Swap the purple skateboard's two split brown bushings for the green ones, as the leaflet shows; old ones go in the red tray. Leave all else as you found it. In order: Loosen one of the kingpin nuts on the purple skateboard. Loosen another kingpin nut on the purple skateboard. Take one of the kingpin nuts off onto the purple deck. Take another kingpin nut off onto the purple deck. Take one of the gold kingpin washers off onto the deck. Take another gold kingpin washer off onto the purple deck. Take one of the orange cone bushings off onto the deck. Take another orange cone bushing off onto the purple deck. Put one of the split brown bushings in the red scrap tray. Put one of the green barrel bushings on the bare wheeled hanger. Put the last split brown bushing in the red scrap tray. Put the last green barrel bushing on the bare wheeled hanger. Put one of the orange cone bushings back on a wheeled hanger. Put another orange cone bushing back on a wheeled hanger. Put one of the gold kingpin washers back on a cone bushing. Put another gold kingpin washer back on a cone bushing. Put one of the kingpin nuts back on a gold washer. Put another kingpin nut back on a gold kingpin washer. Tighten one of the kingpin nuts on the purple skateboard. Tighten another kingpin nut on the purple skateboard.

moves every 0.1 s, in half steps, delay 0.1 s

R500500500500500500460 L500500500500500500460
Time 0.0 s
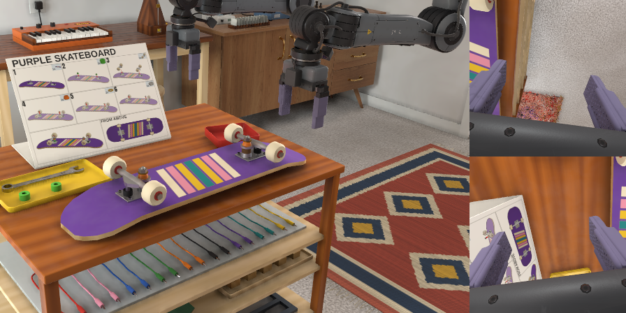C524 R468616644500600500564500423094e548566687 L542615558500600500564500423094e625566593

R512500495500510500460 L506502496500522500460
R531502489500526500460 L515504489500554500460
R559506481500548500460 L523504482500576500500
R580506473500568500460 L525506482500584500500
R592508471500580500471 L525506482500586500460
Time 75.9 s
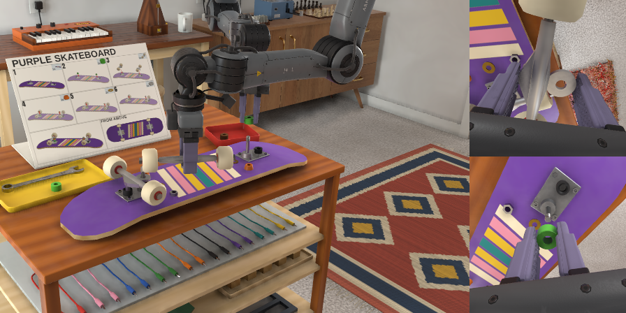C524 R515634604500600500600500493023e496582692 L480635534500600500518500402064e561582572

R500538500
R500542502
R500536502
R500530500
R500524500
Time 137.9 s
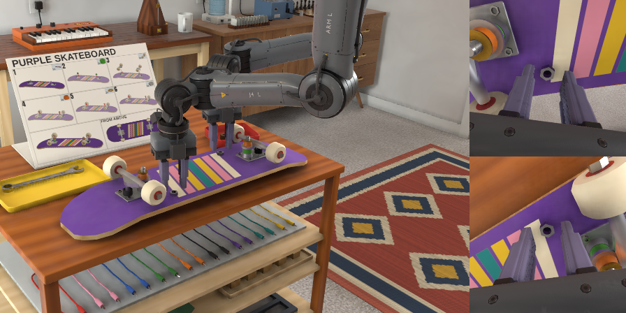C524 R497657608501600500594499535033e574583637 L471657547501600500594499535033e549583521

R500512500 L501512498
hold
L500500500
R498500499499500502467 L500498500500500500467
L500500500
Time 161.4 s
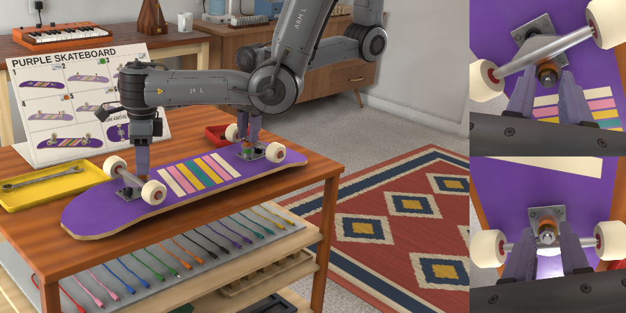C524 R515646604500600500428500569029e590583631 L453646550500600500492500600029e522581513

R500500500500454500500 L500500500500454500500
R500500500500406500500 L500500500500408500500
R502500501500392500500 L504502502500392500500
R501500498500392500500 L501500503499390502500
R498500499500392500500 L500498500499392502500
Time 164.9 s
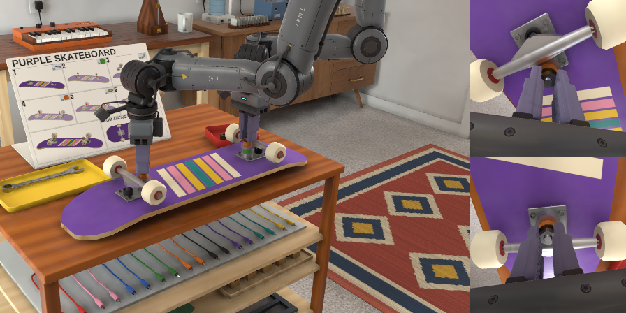C524 R515646604500600500428500569016e590584627 L453646550500600500491500600016e527581527

hold
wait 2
R500500500500546500500 L500500500500546500500
R500500500500590500500 L500500500500590500500
R500500500500604500500 L500500500500606500500
R500500500500606500500 L500500500500606500500
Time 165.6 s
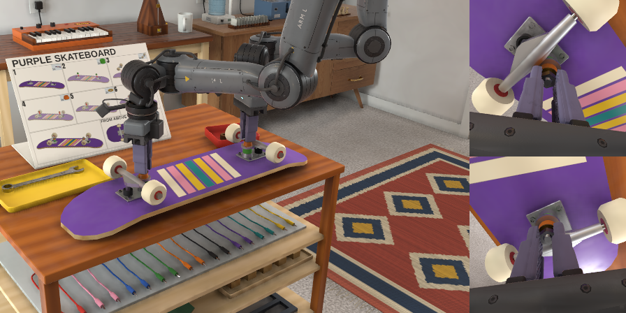C524 R515646604500600500473500596016e594583629 L453647550500600500544500590016e530582522

R500500500500608500500 L500500500500606500500
R500500500500606500500 L500500500500606500500
R500500500499606502500 L500500500500606500500
R500500500499606502500 L500500500500604500500
R500500500500606500500 L500500500500604500500
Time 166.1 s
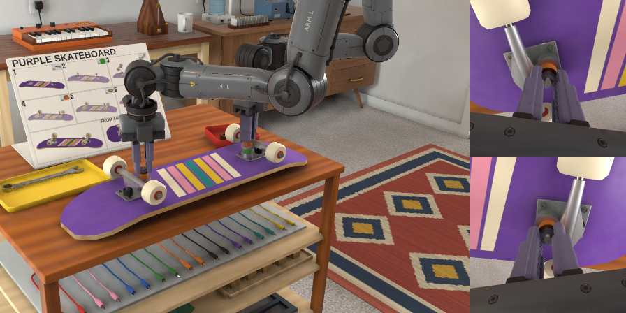C524 R515646604500600500568500573016e599583631 L453647550500600500600500509016e534583517

R501500498500606500500 L500500500500606500500
R501500498500606500500 L500500500500606500500
R499500497500604500500 L500500500500604500500
R499500497499604502500 L500500500500604500500
R498500499499606502500 L500500500500606500500
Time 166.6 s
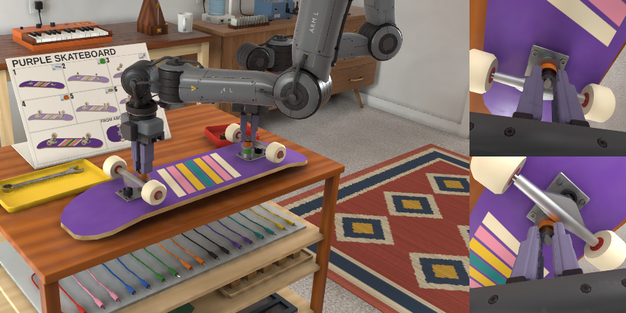C524 R515647604500600501600500491016e600582632 L453647550500600500568500427016e535584515

R498500499500606500500 L500500500500606500500
R498500499500606500500 L500500500500604500500
R498500499499606502500 L500500500500604500500
R498500499499606502500 L500500500500606500500
R498500499499606502500 L500500500500606500500
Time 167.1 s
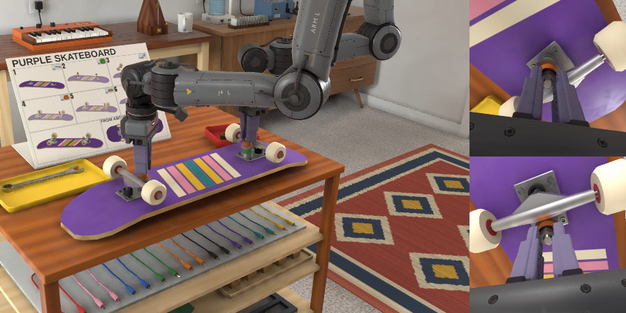C524 R515647604500600500545500410016e600582634 L453647550500600500474500403016e535584514

R498500499500606500500 L500500500500606500500e476498499
R497500501500606500500e478504494 L500500500500606500500
R497500501500606500500 L500500500500604500500
R497500501499606502500 L500500500500604500500
R497500501499604502500 L500500500500606500500
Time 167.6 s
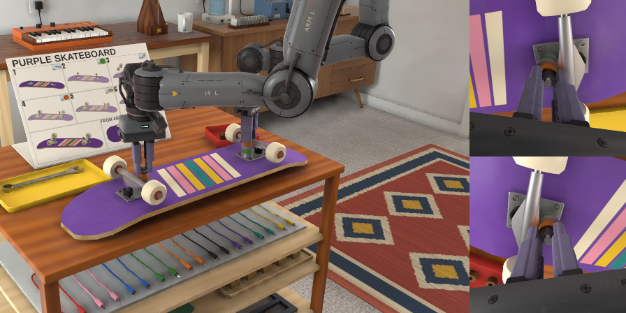C524 R515647604500600500439500421016e595583633 L453647550500600500402500481016e528582514

R497500501500604500500 L500500500500606500500
R497500501500606500500 L500500500499604502500e471494490
R497500501500606500500e484502492 L500500500499604502500e486496493
R497500501500606500500e495500493 L500500500500606500500e497498496
R499500502500606500500e500500496 L500500500500606500500e503500499
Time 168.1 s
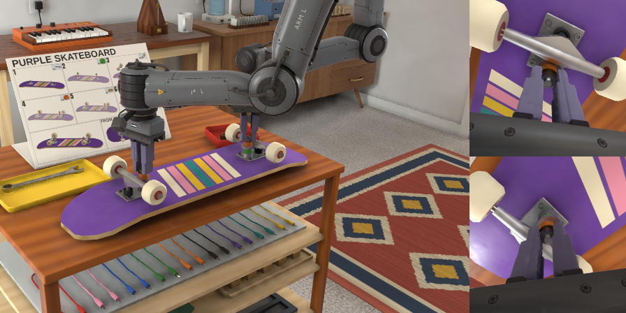C524 R515647604500600500400500500016e591584631 L453647550500600500425500566016e522582513

R499500502500606500500e500500500 L500500500500606500500e504502502
R499500502500606500500e500500500 L500500500500606500500e500500500
R499500502500606500500e500500500 L500500500500606500500e496498498
R500500500500606500500e499500502 L500500500500606500500e498500499
R500500500502600501500e499500502 L500500500500600500500e500500500
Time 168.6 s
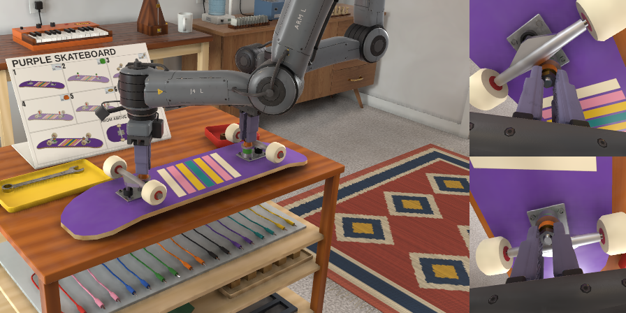C524 R515647604500600499455501589016e591584630 L453647550500600500526500597016e522581512

R500500500500564500500 L500500500500562500500
R500500500500524500500 L500500500500524500500
hold
hold
R500500500500502500522 L500500500500500500522
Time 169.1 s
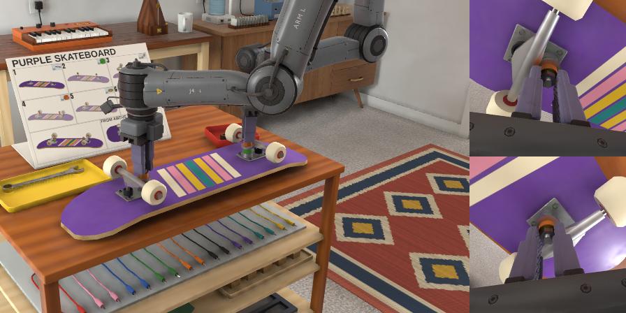C524 R515647604500600500482500598018e590584630 L453647550500600500552500586018e522581512

hold
hold
hold
R500500500500500500500
hold
R500496500 L497496501
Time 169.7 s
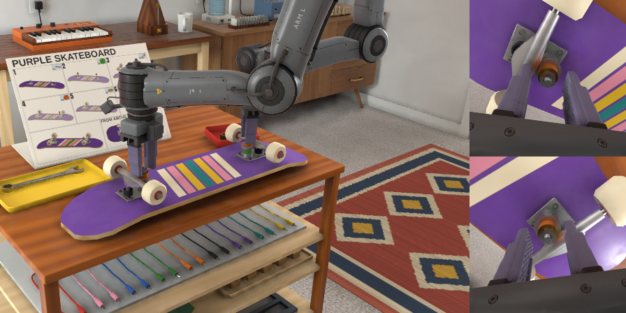C524 R515647604500600500482500598040e590584630 L453647550500600500552500586040e522581512

R498478499e491498538 L497478501e519504529
R497462501500496500530e483496563 L499462502500496500530e536506553
R502460505500472500500 L504460502500472500500e542506551
R502464501500446500500 L503464499500446500500e536504535
R502466496498426499500 L502466496500426500500
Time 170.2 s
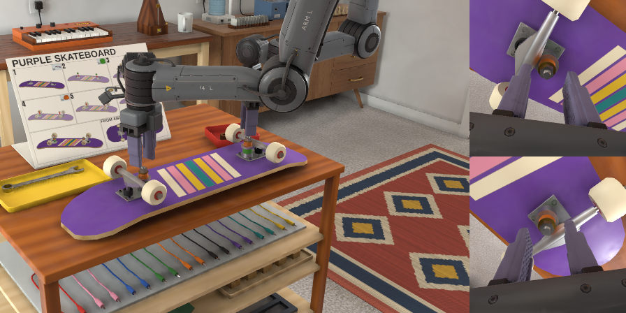C524 R515639605499600500468500595040e587582643 L453639551500600500538500592047e530582523

R499466497498414499500 L500468500498414499500
R500468500500410500500 L500468500498412499500
R499468502500410500500 L500468500499412502500
R500470500500414500500 L500470500499412502500
R501472498500420500500 L500472500500420500500
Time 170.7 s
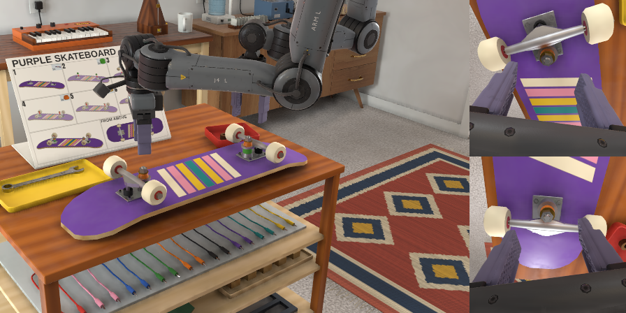C524 R515631604500600500412500548070e589581647 L453631550500600500467500594070e534582526

R500484500500452500500 L498482499500452500500
R500494500500484500500 L500496500500484500500
R501500498
L500500500
hold
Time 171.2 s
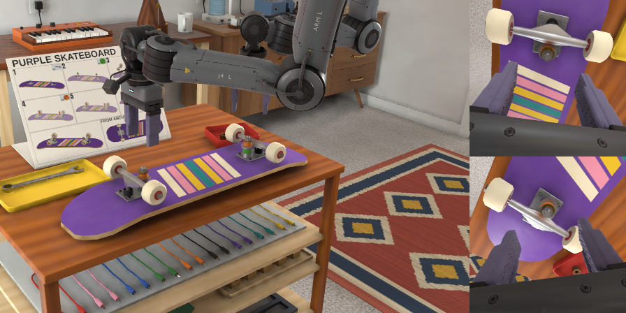C524 R515627604500600500401500511070e590581647 L453627550500600500433500574070e536582525

hold
hold
hold
hold
hold
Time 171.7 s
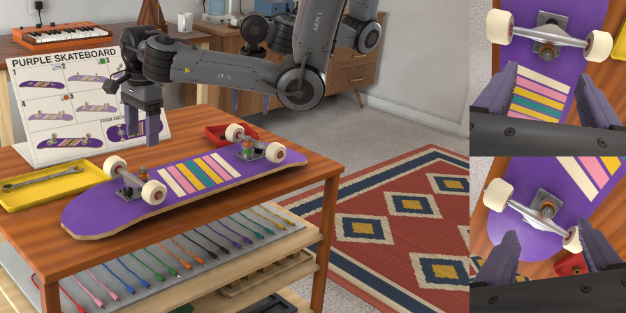C524 R515627604500600500401500511070e590581647 L453627550500600500433500575070e536582526

hold
hold
hold
hold
hold
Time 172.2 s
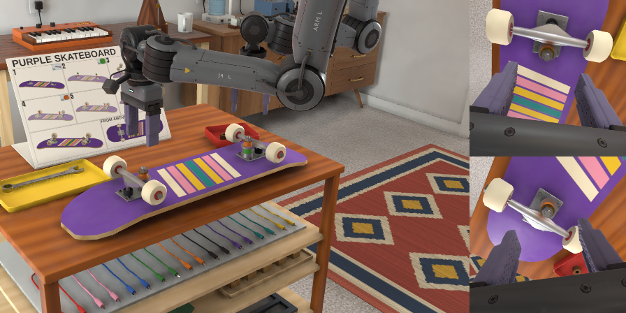C524 R515627604500600500401500511070e590581647 L453627550500600500433500575070e536582526

done
